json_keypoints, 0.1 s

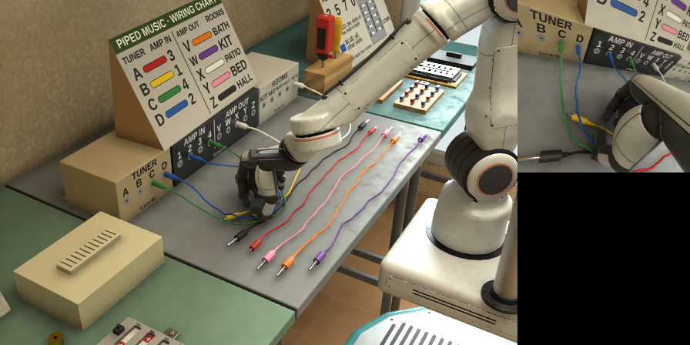R 472 212 -3, 10 15 -98, 85 -53 0, 7, tips 24 46 154, 25 87 157, 8 61 105, -14 57 94, -30 56 85. Base. Camera -146 1181 800, 45 -73 -52, -85 -53 0
{"arm": {"points": [460.5, 193.8, 115.3, 461.0, 219.3, -2.8, 483.9, 205.0, -2.7], "thumb": [24.2, 45.9, 154.2], "index": [25.5, 87.1, 156.6], "middle": [8.5, 61.3, 104.8], "ring": [-14.0, 56.8, 94.0], "little": [-30.5, 55.8, 84.7]}, "base": [0.0, 0.0, 0.000]}

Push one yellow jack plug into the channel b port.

{"arm": {"points": [460.7, 193.4, 113.7, 461.2, 219.1, -4.3, 484.1, 204.6, -4.2], "thumb": [24.1, 45.8, 154.4], "index": [24.9, 86.2, 156.7], "middle": [8.3, 61.5, 105.1], "ring": [-14.1, 56.7, 94.0], "little": [-30.2, 55.8, 84.8]}, "base": [-0.2, 0.0, 0.000]}
